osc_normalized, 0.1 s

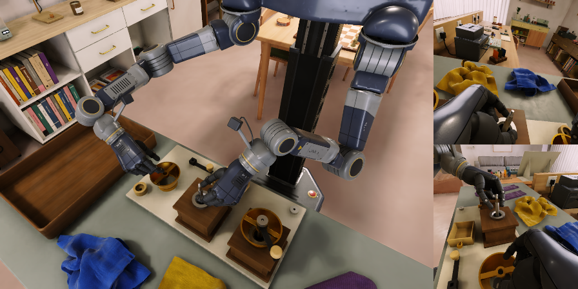R 545 -220 907, -47 32 -82, 56 83 1, 20, tips 15 22 124, 15 71 125, 6 44 74, -10 41 66, -21 39 59. L 569 -40 939, 16 -72 -68, -96 -27 6, 12, tips 15 -27 125, 15 -66 125, 7 -43 74, -10 -40 66, -22 -40 59. Base. Camera 855 217 1515, -56 -40 -73, -55 84 -4

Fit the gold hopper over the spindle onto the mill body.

[0.008, 0.009, -0.013, -0.009, -0.005, 0.053, 0.57, 0.000, 0.000, 0.000, 0.000, 0.000, 0.000, 0.000, 0.000, 0.000, 0.000, 0.000, 0.000, 0.000, 0.000, 0.000, 0.000, 0.000, 0.000, 0.000, 0.000, 0.000, 0.75, 0.000, 0.000, 0.000, 0.000, 0.000, 0.000, 0.000, 0.000, 0.000, 0.000, 0.000, 0.000, 0.000, 0.000, 0.000, 0.000, 0.000, 0.000]
